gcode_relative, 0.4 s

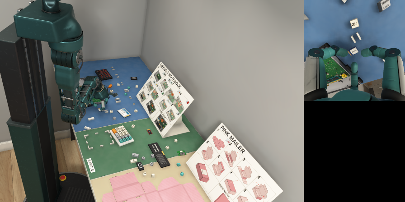R 143 341 24, 0 0 -100, -51 -86 0, 37, tips 0 -27 136, 23 13 136, -23 13 136. Base. Camera 450 -960 1139, 0 79 -61, 99 10 14

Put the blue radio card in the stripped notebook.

G91 G1 X-0.2 Y0.9 Z-23.0 A-0.5 B-0.2 C0.5 S36.8
